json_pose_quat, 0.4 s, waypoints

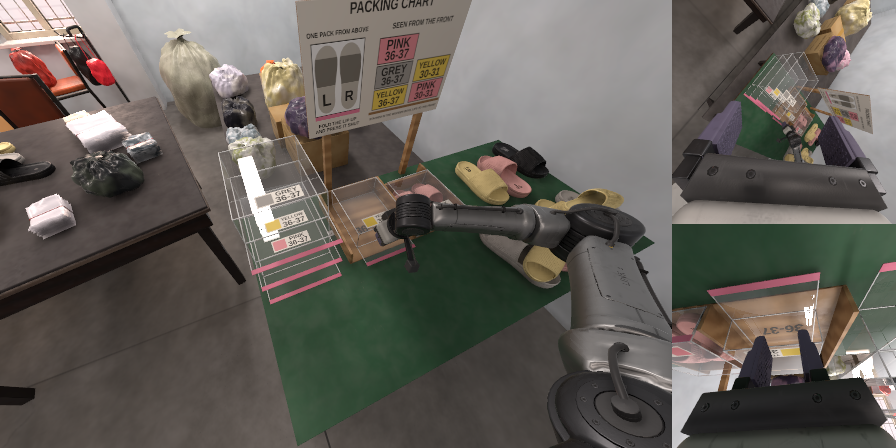R 446 -387 115, 35 -12 -93, 20 98 -5, 34. L 505 168 654, 55 -33 -76, 30 -77 56, 94. Base. Head -36 52. Camera 221 -44 660, 50 -36 -79, -59 -81 0
{"right": {"position": [0.446, -0.387, 0.115], "rotation": [0.181, 0.093, 0.978, -0.043], "gripper": 0.034}, "left": {"position": [0.505, 0.168, 0.654], "rotation": [0.245, 0.910, 0.233, 0.242], "gripper": 0.094}, "base": [0.000, 0.000, 0.000], "head": [-0.628, 0.906]}

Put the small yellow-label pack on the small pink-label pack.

{"right": {"position": [0.471, -0.337, 0.121], "rotation": [0.255, 0.103, 0.961, -0.028]}, "head": [-0.628, 0.909]}
